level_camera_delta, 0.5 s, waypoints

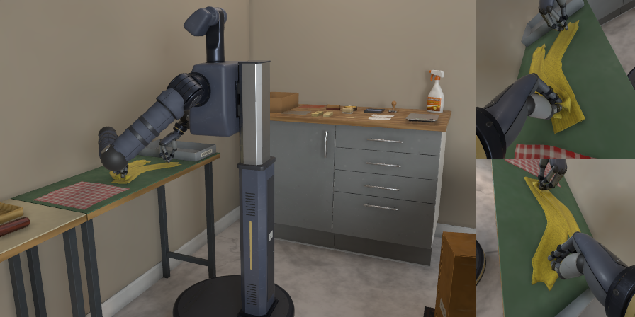R -343 555 2162, 0 100 0, -93 0 -38, 0, tips 12 42 122, 24 52 126, 2 53 126, -13 52 122, -28 54 110. L -507 560 1931, 0 100 0, -10 -1 -99, 0, tips 13 -38 124, 19 -51 126, 4 -51 125, -12 -47 122, -27 -49 109. Base. Camera 585, 0 25 97, 100 2 0

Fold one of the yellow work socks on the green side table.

R440470520500475500548t501473502i498526500m500525500r500525500l501526499 L500501499500501500500t505478492i501512495m500506497r500500500l500499500 B500500500
